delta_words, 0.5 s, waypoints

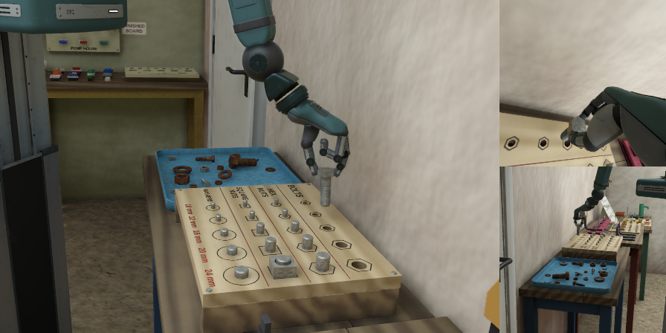R 160 305 903, 9 100 1, 95 -8 -30, 14, tips 16 26 124, 15 65 125, 7 45 63. Base. Camera 486, 1 32 95, 100 -5 0

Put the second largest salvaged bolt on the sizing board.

R right 21 down 7 near 103 tipaway 11 cw 21 close 14t500514496i502487496m500500500 B500500500
